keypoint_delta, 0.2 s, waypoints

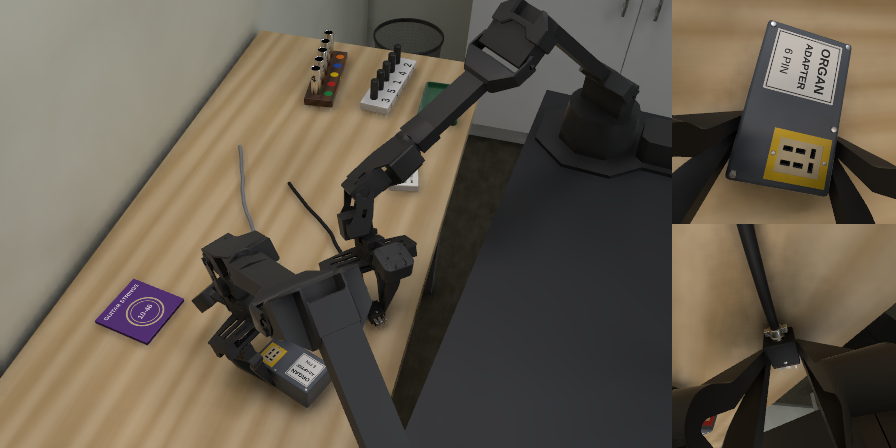R 65 913 765, 14 93 -34, 90 2 43, 24. L -76 914 660, 37 89 -28, -60 0 -80, 60. Camera 929, 0 69 73, 100 0 0

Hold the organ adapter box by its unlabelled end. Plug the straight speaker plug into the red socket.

R499500500510500503492500495 L500500500506499508494499492
